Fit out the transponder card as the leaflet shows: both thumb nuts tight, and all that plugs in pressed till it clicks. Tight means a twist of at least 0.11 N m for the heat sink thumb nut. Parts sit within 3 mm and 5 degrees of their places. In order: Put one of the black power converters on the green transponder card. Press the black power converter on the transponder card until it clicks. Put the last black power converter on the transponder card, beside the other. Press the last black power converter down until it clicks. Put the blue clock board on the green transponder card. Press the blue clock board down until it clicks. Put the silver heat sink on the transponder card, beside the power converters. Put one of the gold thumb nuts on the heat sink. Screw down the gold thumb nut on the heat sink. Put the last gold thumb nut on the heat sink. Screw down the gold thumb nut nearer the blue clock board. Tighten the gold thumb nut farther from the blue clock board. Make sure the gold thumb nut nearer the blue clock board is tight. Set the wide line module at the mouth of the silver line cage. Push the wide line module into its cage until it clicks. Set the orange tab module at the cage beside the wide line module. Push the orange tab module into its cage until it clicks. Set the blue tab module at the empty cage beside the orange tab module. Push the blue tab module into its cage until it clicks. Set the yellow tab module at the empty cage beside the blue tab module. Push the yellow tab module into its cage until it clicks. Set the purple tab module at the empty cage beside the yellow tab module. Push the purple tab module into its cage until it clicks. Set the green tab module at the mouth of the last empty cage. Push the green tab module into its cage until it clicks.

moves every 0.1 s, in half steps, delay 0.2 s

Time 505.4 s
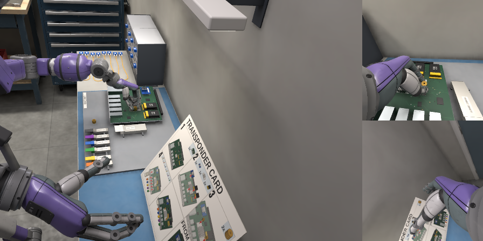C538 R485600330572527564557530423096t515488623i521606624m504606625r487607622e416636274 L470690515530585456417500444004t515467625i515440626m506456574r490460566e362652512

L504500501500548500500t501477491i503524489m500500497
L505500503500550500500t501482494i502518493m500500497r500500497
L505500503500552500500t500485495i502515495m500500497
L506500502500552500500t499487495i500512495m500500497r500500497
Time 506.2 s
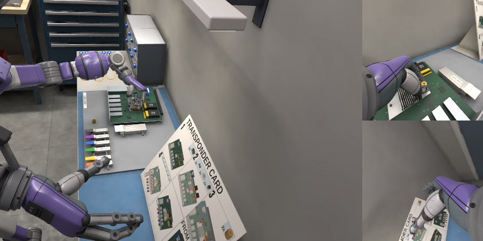C538 R485600330572527564557530423096t515488623i521606624m504606625r487607622e416636274 L471690515495585447400500510003t517467624i516442625m507456567r490459559e389653506

Lt498494498i501505498m500500499r500499499
Lt499497499i501504499
Lt499499500i500502500m500500501r500500501
Lt500501500i499500500r500501501
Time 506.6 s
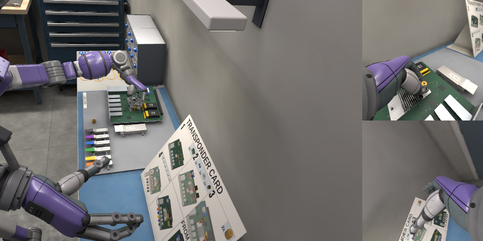C538 R485600330572527564557530423096t515488623i521606624m504606625r487607622e416636274 L471690515494585448401500512004t516467625i516441626m507456564r490458557e389653506

Li500499500
Lt500502500
Lt500503500i500498500
Lt500506500i499494499m500500501r500500501
Lt499503500i499494499m500500502r500501504
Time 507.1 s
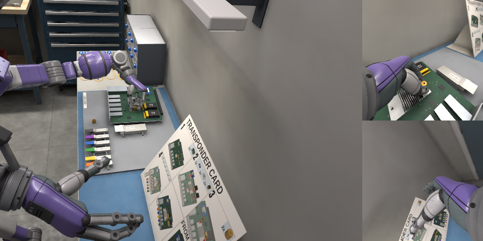C538 R485600330572527564557530423096t515488623i521606624m504606625r487607622e416636274 L471690515494585448401500512007t516469625i516439626m507456565r490459558e389653506

Li499496500m500503504r500501506
Li500499500m500502505r500501506
hold
hold
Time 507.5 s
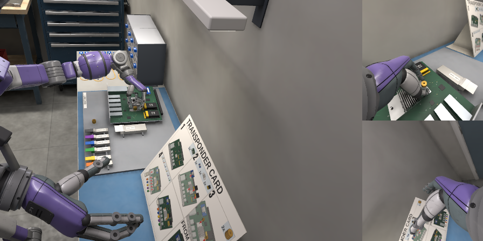C538 R485600330572527564557530423096t515488623i521606624m504606625r487607622e416636274 L471690515494585448401500512012t515473625i515433626m507458569r490460564e389653506

Lm500500502r500500501
hold
L500498500m500500502
L500494500m499499502
L500490500
L500482500
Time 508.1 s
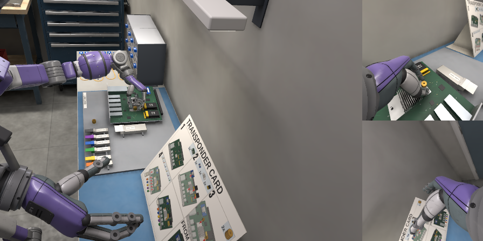C538 R485600330572527564557530423096t515488623i521606624m504606625r487607622e416636274 L471690515494585448401500512012t515473625i515434625m507458573r490460566e389653506

L500474500m500499501
L500476500
L500482500
L500490500
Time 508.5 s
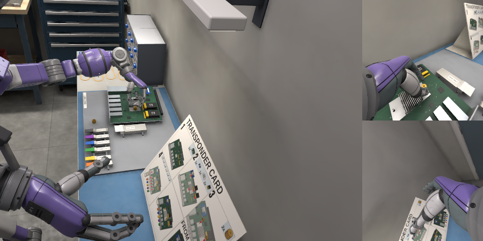C538 R485600330572527564557530423096t515488623i521606624m504606625r487607622e416636274 L471685515494585448401500512012t515473625i515434625m506457574r490460566e388651507

hold
hold
L500500500500492500500t500499500
L497502500500482500500i500501500
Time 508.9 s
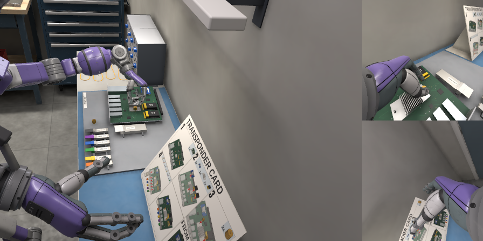C538 R485600330572527564557530423096t515488623i521606624m504606625r487607622e416636274 L471684515494585448401500512012t515473625i515434625m506457574r490460566e388651507

L496504502500472500500
L496504502499466502500
L496504499499462502500
L496504499498460499500e437494512
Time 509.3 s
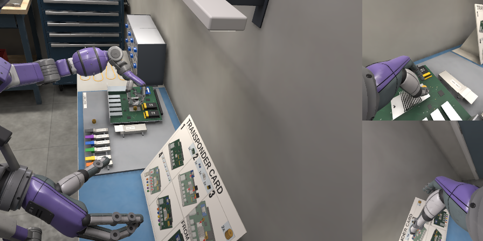C538 R485600330572527564557530423096t515488623i521606624m504606625r487607622e416636274 L471684515503585447400500493011t515472625i515434625m506457574r490460566e379653509

L496504499500464497500
L496504499500464500500
L498504499500466500500
L498502499498470499500
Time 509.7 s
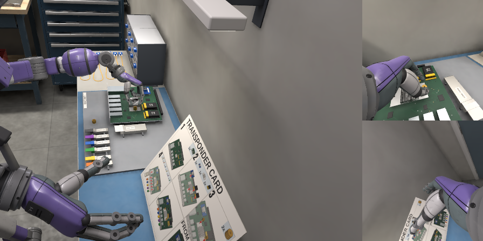C538 R485600330572527564557530424096t515488623i521606624m504606625r487607622e416636274 L470685515518585450406500465011t515472625i515434625m506457574r490460566e367651512

L498502499498474499500
L498502499500478500500
L498504499500480500500
L498504499500484500500
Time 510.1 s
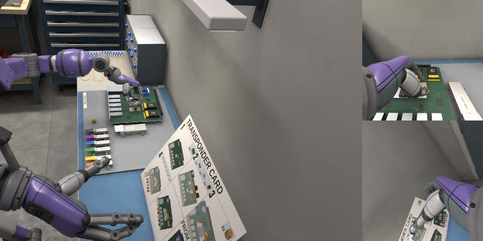C538 R485600330572527564557530423096t515488623i521606624m504606625r487607622e416636274 L471686515528585455415500447011t515472625i515434625m506457574r490460566e362649513

L498510499499490502500
L500516500499494502500
L500516500500498500500
L500512500
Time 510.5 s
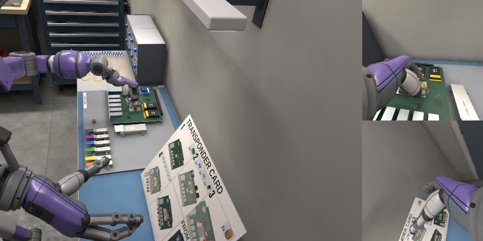C538 R485600330572527564557530423096t515488623i521606624m504606625r487607622e416636274 L470688515532585457420499440011t515472625i515434625m506457574r490460566e361649513

hold
hold
hold
hold
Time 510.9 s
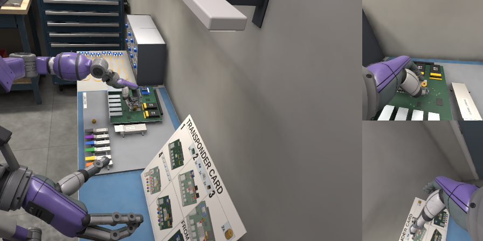C538 R485600330572527564557530423096t515488623i521606624m504606625r487607622e416636274 L470689515532585457420500440011t515472625i515434625m506457574r490460566e361650512

hold
Lt500494500i500505500
L500500500500502500500
L502500501500504500500i500505500
L502500501500504500500t500493498i501506498
Lt502478492i504520492m500500498r500499498
L500502500500506500500t504467484i506530485m500500497r500500497
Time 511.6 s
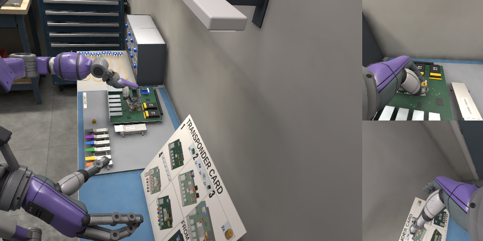C538 R485600330572527564557530423096t515488623i521606624m504606625r487607622e416636274 L471689515531585457419500441004t515467625i516440625m506457574r490460566e361650512

L502500501500520500500t505462480i507534481m500500497
L503500502500534500500t505461478i507536478m500500497r500500497
L505500503500544500500m500500497r500500497
L505500503500550500500t503464480i507534481m500500497
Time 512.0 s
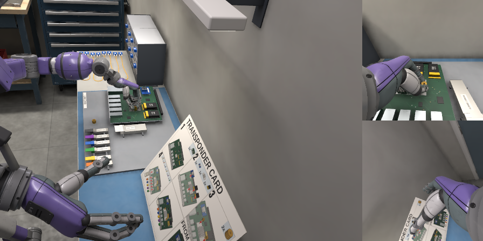C538 R485600330572527564557530423096t515488623i521606624m504606625r487607622e416636274 L471689515525585453412500453001t517465624i516442624m506456571r490460563e364651512

L506500502500552500500t501467483i506530484m500500497r500499497
L507500500500552500500t499471486i505526487m500500497
L507500500500552500500t499474488i505523489m500500497r500499497
L506498499502548501500t499476490i504521491m500500497r500499497
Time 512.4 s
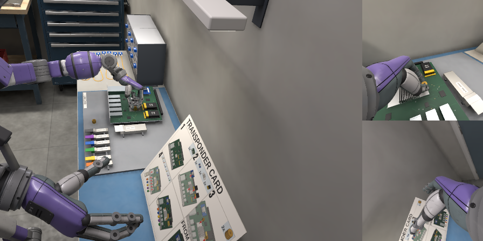C538 R485600330572527564557530423096t515488623i521606624m504606625r487607622e416636274 L471690515506584447401500489001t518465624i516442624m506456567r490459559e378654509

L503498502503530500500t499477491i504519492m500500497
Lt499475489i504521490m500499498r500499499
Lt498474488i503522490
L500498507502500501500t499472488i500521490m500499499
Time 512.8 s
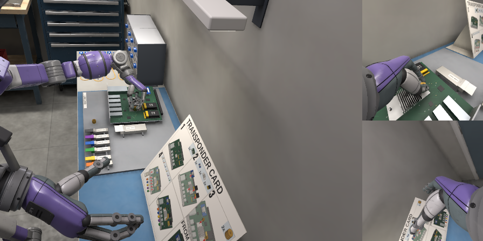C538 R485600330572527564557530423096t515488623i521606624m504606625r487607622e416636274 L471690514494584447401500512000t518464624i520445624m506456564r490458556e389653506

Lt500474487i502520489
Lt501474487
Lt501477489i503519490
L500508510t499485493i501512494m500500502r500500502
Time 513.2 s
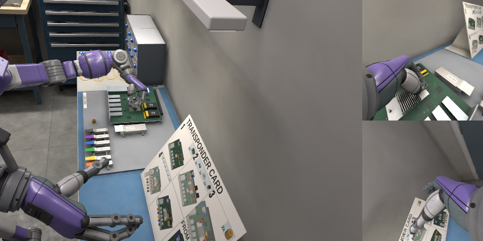C538 R485600330572526564557531423096t515488623i521606624m504606625r487607622e416636274 L471688514493584446401500513000t518458622i518449622m506455563r490457556e389652506

Lt498501499i499497500m500501504r500501505
Lt497512502i498486503m500501509r500500507
Lt497513502i498485503m500501506r500502507
Lt497513503i498485504m500500503r500501505
Lt494514503i499494501m500500502r500502503
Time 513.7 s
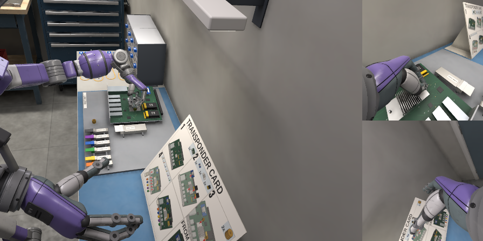C538 R485600330572527564557531424096t515488623i521606624m504606625r487607622e416636274 L472688515494584447401501513000t519461622i516442624m507456569r490458562e390652506

Lt496509501i500499500
Lt499501500m500500502
Lt501498500i500501500m500500502
Lt501497500
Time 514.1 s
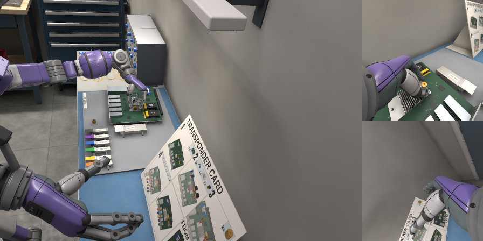C538 R485600330572527564557530423096t515488623i521606624m504606625r487607622e416636274 L471689515493585447401500512016t514476625i515433625m507456572r490460566e389652506

Lm500500502
L500498500
L500496500
L500490500
L500482500
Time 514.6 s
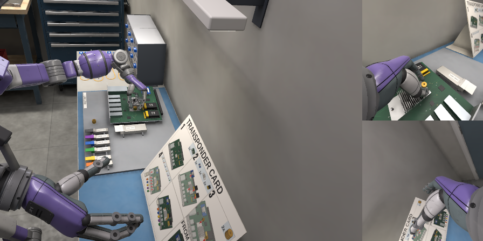C538 R485600330572527564557530423096t515488623i521606624m504606625r487607622e416636274 L471689515493585447401500512013t515473625i515434626m507456574r490460566e389652506

L500474500
L500476500
L500480500
L500488500
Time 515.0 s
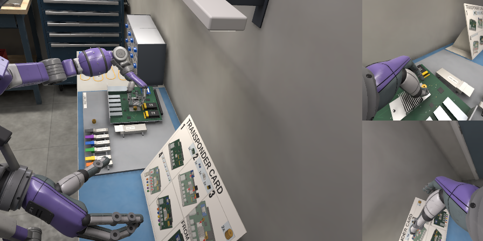C538 R485600330572527564557530423096t515488623i521606624m504606625r487607622e416636274 L471684515493585447401500512013t515473625i515434626m507456574r490460566e389650507

hold
hold
hold
L499502502500492500500t500499500i500501500
L499504502497484500500
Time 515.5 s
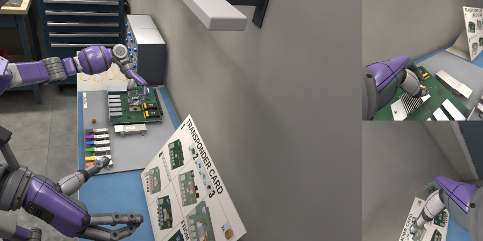C538 R485600330572527564557530423096t515488623i521606624m504606625r487607622e416636274 L471683515493585447401500512013t515473625i515434626m507456574r490460566e389650507

L496504502497474500500
L496506499496466499500
L496504499496464499500e436504514
L496506499496464499500
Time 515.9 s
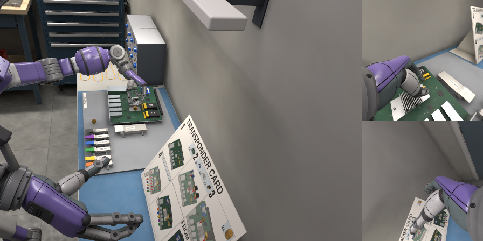C538 R485600330572527564557530423096t515488623i521606624m504606625r487607622e416636274 L471684516501584446400499497012t515472625i515435626m507456574r490460566e380653509

L496506499497464498500
L496506499497464498500
L496506499496466499500
L497506500496466499500
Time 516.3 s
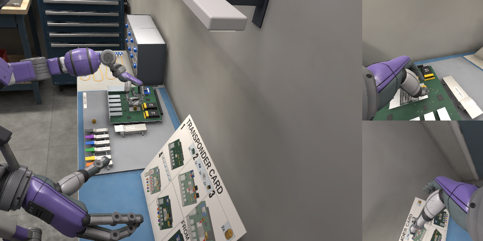C538 R485600330572527564557530423096t515488623i521606624m504606625r487607622e416636274 L471685515517582446404500470011t515472625i515435626m507456574r490460566e368651512

L497504500497470498500
L496504499498474499500
L497504498498478499500
L498504499498480499500
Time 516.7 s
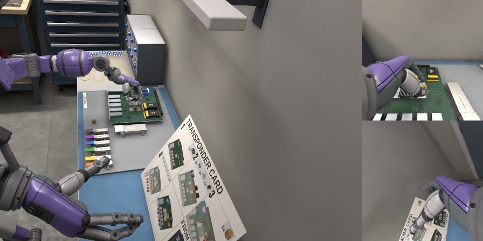C538 R485600330572527564557530423096t515488623i521606624m504606625r487607622e416636274 L470686515530581450414500448011t515472625i515435626m507456574r490460566e361648513

L498504499498482499500
L500504500498484499500
L500510500498490499500
L500516500
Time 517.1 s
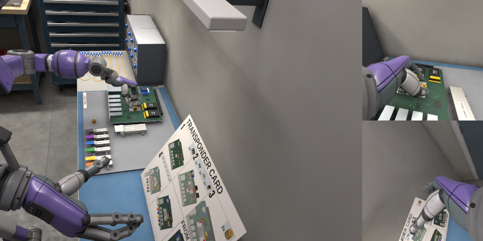C538 R485600330572527564557530423096t515488623i521606624m504606625r487607622e416636274 L470687515538580454423500437011t515472625i515435626m507456574r490460566e358647513

L500516500500498500500
L499512502
hold
L500502500
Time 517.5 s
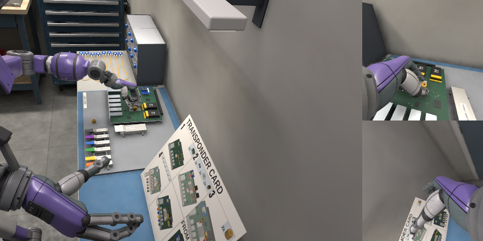C538 R485600330572527564557530423096t515488623i521606624m504606625r487607622e416636274 L470689515540580455425500434011t515472625i515435626m507456574r490460566e358648513

hold
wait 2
Lt500494500i500505500
L501500498
Lt500497499i500502499
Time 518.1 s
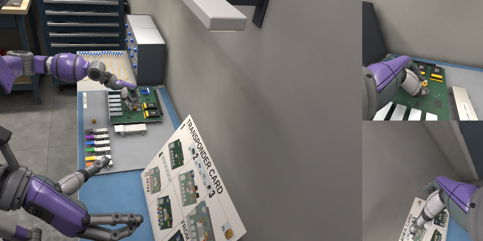C538 R485600330572527564557530423096t515488623i521606624m504606625r487607622e416636274 L470690516540580455425500434010t515471625i515436626m507456574r490460566e358648513

Lt501485495i502515495m500500498r500499498
L500498500t500498499i500502500m499500500r500499500
Lt502486496i502512496m500500499r500500499
Lt505468485i506529485m500500497r500500498
L500500500t507456474i509541473r500500497
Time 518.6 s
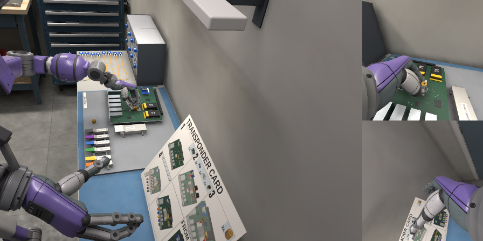C538 R485600330572527564557530423096t515488623i521606624m504606625r487607622e416636274 L470690515540580455425500434003t514467624i516440625m506456574r490459565e358648513

Lt507461478i508536478m500500497r500500497
Lt506464481i507534480m500500497r500500497
Lt506468484i506531483m500500497r500500497
Lt506473489i505526488m500500497
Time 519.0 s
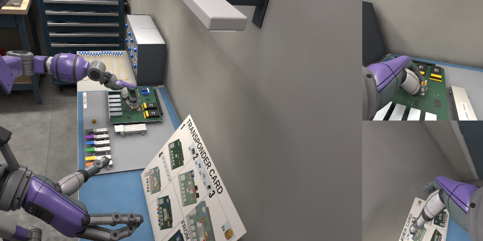C538 R485600330572527564557530423096t515488623i521606624m504606625r487607622e416636274 L470690515540580455425500434000t514464623i516442625m507456570r490460562e358648513

Lt504479492i503519492m500500497r500499497
L502500501500512500500t504487496i502512496m500500497
L502502504500534500500t503490497i501509497m500500497r500499497
L505502506500550500500t503492498i501507498m500500497r500499498
L507500505500556500500t501491497m500499498
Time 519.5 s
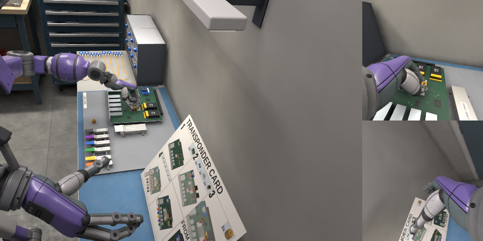C538 R485600330572527564557530423096t515488623i521606624m504606625r487607622e416636274 L470690515537580452421500439002t515466624i516441625m507456566r490459558e360649513

L506498499500544500500t500485495i502511496r500499499
L502498497500522500500t500482494i503514495
Lt500479492i503517493
Lt500477491i503520492
